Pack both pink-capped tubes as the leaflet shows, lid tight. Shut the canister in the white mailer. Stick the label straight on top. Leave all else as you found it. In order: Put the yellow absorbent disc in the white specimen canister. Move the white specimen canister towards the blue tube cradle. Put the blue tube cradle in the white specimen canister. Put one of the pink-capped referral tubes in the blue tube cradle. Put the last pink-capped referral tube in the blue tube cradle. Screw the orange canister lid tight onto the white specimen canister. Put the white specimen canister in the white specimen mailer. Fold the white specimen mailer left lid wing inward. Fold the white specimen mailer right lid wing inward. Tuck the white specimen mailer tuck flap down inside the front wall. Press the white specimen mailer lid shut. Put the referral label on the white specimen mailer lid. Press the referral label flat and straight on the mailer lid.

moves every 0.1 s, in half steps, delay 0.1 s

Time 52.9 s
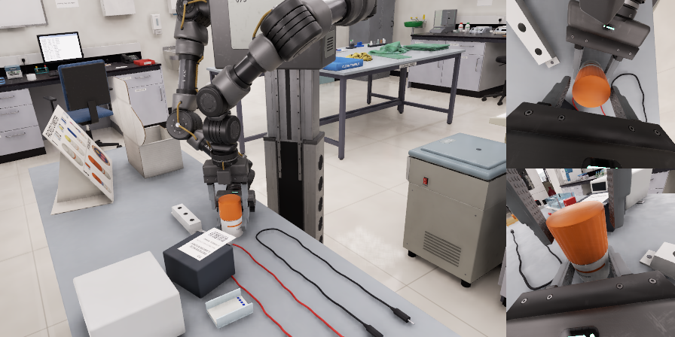C522 R474643480490527404401500511056e434596573 L474629484500600500600500492072e517518468

L500498500500452500500
L500500500500410500500
L502500499500384500500
L502500499500378500500
L502500499500378500500
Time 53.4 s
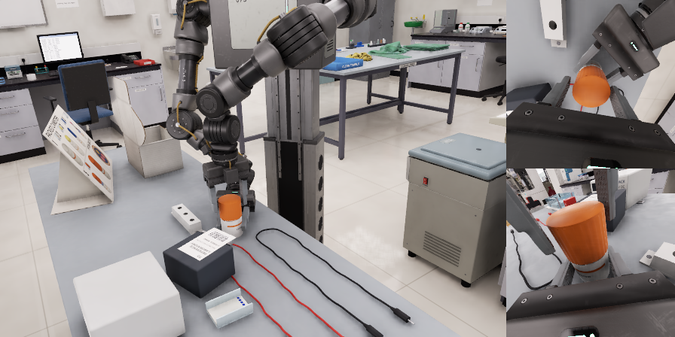C522 R474643480490528404401500511056e434596573 L475629484500600500580500560072e521524467

L498500501500378500500
L498500501500380500500
L500500500500378500500
L500500500499380498500
L500500500499380498500
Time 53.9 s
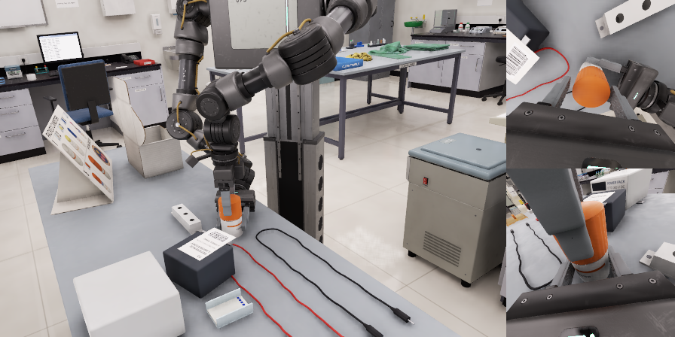C522 R474643480490527404401500511056e434596573 L474629484500600501487499599072e526533466

L499502503498380501500e503512501
L500502500498376501500e502504499
L500498500500378500500e497496499
L500498500500378500500e498498501
L500500500500378500500e500500500
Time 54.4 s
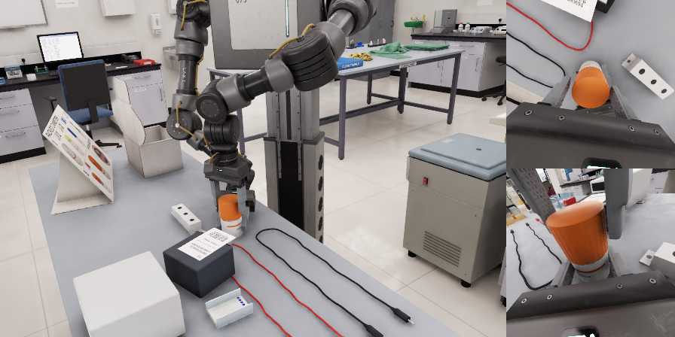C522 R474643480490528404401500511056e434596573 L474629484500600500407500538072e526534466

L500500500500378500500e500500500
L501500502500376500500e500502500
L500500500500378500500e498500501
L501502502500380500500e503506501
L500500500500386500500e498498501
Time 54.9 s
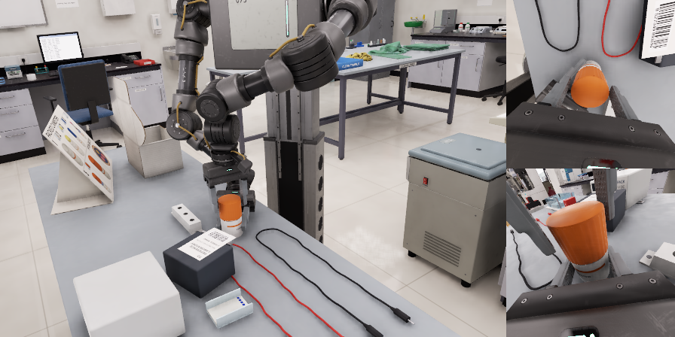C522 R474643480490527404401500511056e434596573 L474629484500600500421500439072e526535467

L500500500500424500500
hold
hold
hold
L500498500500500500476
hold
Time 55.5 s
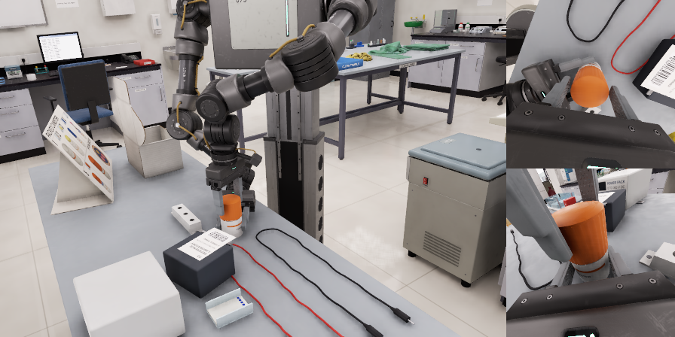C522 R474643480490527404401500511056e434596573 L474629484500600500446500416072e526535467

hold
L500500500
L500500500500508500500
L500500500500548500500
L500502500500592500500e486472498
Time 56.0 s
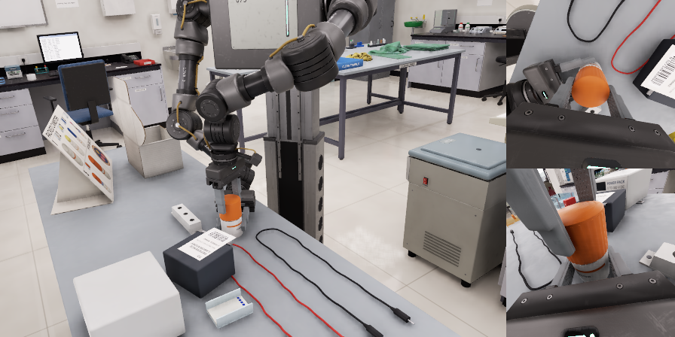C522 R474643480489528404401500511056e434596573 L474629484500600500442500418059e526534466

L500502500500618500500
L500502500500624500500
L500502500500626500500
L500502500500626500500e481466503
L500502500500626500500
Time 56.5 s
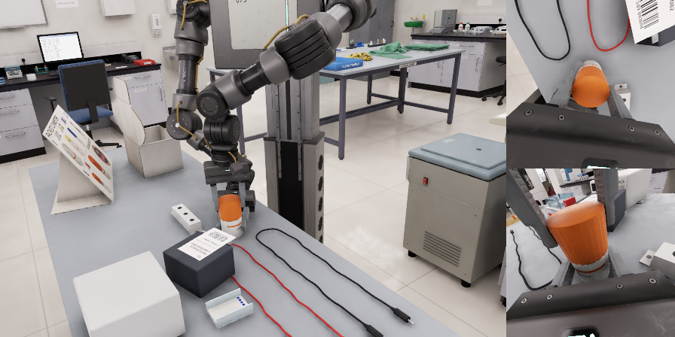C522 R474643480489528404401500511056e434596573 L474629484500600500400500506059e522526466

L500502500500626500500
L500502500499626498500e483478506
L499502498499626498500e491492504
L501502497500624500500e496498502
L501502497500624500500e498500501
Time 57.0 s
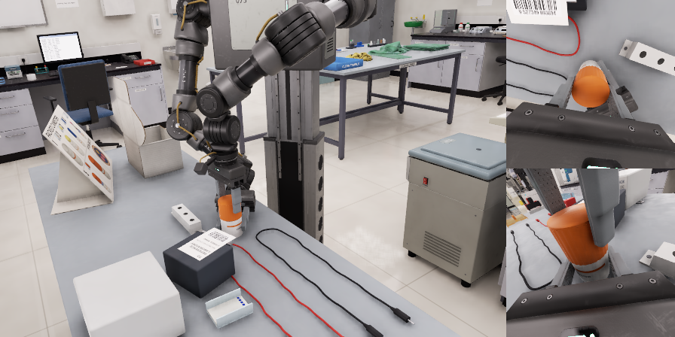C522 R474643480490527404401501511056e434596573 L474629485500600500458500591059e519521467

L501502497498626501500e500502500
L499502498498624501500e498504501
L499502498498624501500e498502501
L499500498498624501500e500504500
L499502498498626501500e504508500
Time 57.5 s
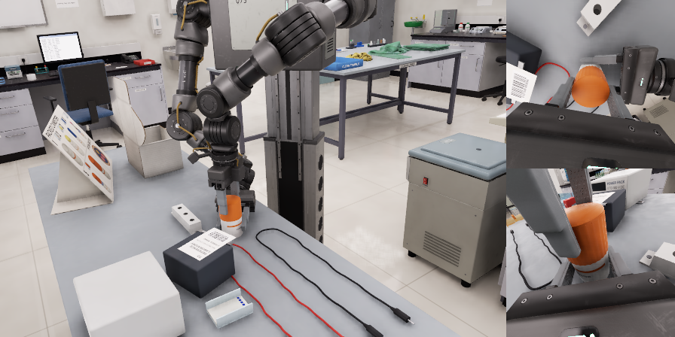C522 R474643480490527404401500511056e434597573 L474630485500600501560500580059e519521467

L499502498500622500500e503502501
L499500498500604500500
L500500500498584501500
L500500500498562501500
L500500500500550500500
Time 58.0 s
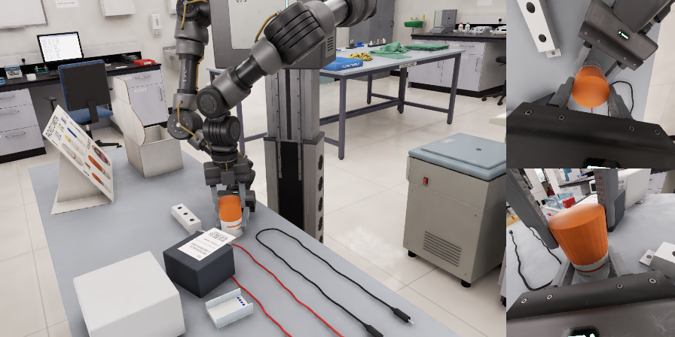C522 R474643480488527405401500512056e435596573 L474630484500600500600500505059e517519468

L500500500500536500500
L500500500500524500500
L500500500500512500500
hold
hold
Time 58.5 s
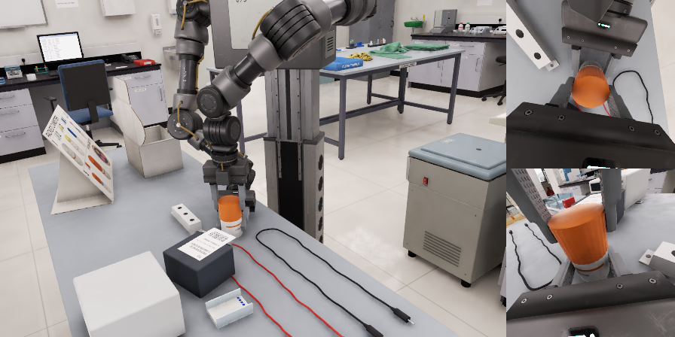C522 R474643480489528405401500512055e435596573 L474630484500600500599500484058e516518468

L500500500500502500514
hold
hold
hold
L500500500500494500500
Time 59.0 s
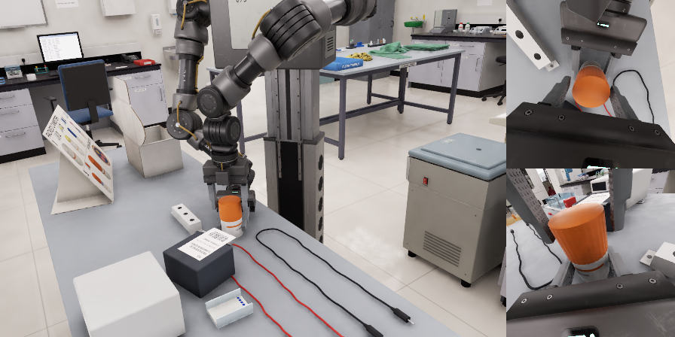C522 R474643480490528404401500511055e434596573 L474630484500600500599500483072e516518468

L501500502500456500500
L501500502500414500500
L502500499500390500500
L502500499500384500500
L500502500500384500500
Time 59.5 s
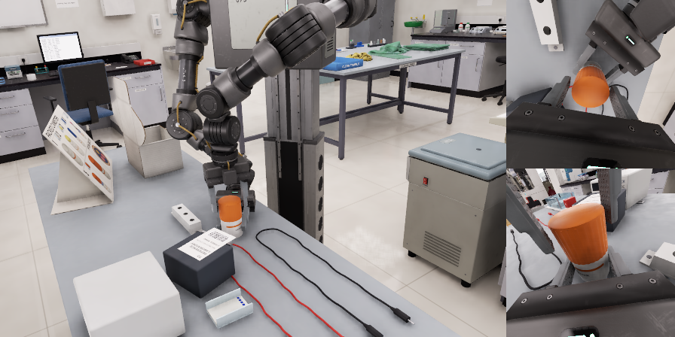C522 R474643480490528404401500511055e434596573 L475630484500600500587500549072e520524467

L498500501500384500500
L500500500500386500500
L500500500500384500500
L500500500498384501500
L500500500498384501500
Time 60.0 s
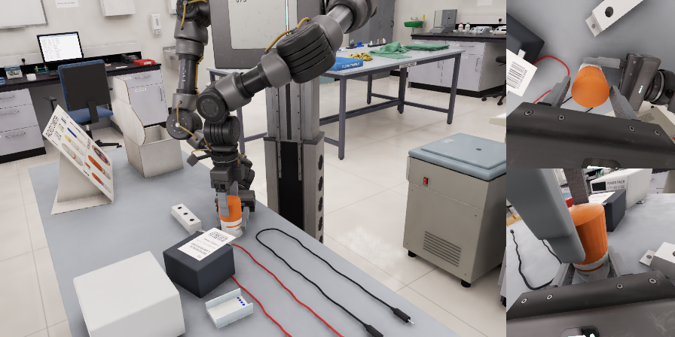C522 R474643480490528404401500511055e434596573 L474630484500600500506500600072e525532466

L501500502500384500500
L501500502500386500500e503510501
L500500500500386500500
L500500500500384500500e496496500
L500500500500384500500e500500500
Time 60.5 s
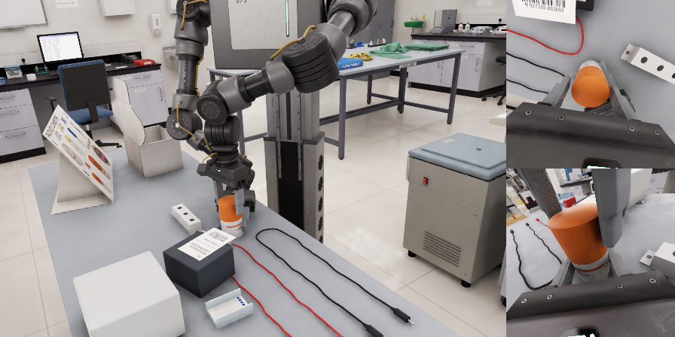C522 R474643480490528404401500511055e434596573 L475630484500600500419500559072e527536467

L500500500500386500500e496494500
L500500500500386500500e498502501
L500498500500384500500e498500501
L499500503500384500500e498498501
L500500500500392500500e498498501
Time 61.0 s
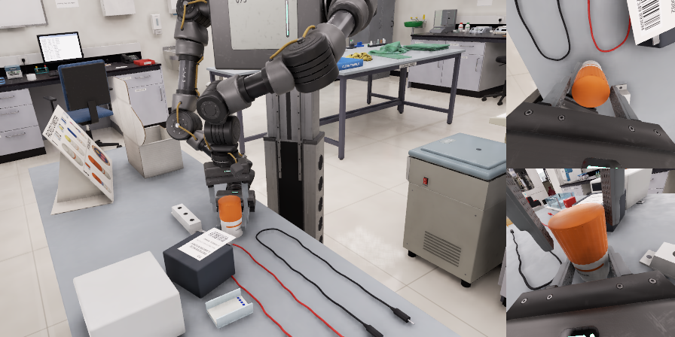C522 R474643480490528404401500511055e434596573 L474630484500600500407500463072e526536467

L500500500500430500500
L500500500500472500500
hold
L500500500500500500500
hold
L500500500500500500476
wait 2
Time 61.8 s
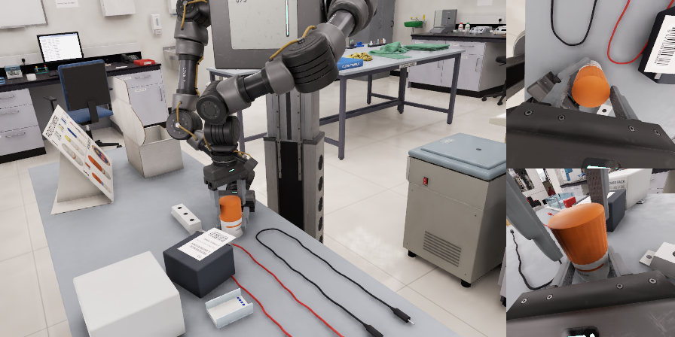C522 R474643480490527404401500511055e434596573 L474630484500600500423500436072e526536467

hold
hold
hold
L500500500500518500500
L500500500500550500500
